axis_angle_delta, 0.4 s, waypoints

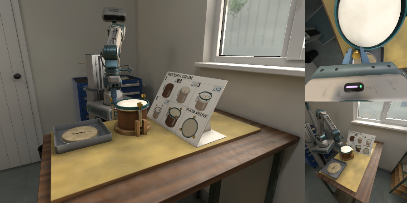R 456 -285 1027, 0 0 -100, 90 -44 0, 24. Base. Camera 1155 -793 1252, -63 73 -27, 75 66 0

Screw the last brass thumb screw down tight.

position: -0.3 -0.2 -0.2; rotation: 0.00 -0.01 -1.00 57.1; gripper: 1.3
base: 0.0 0.0 -0.1
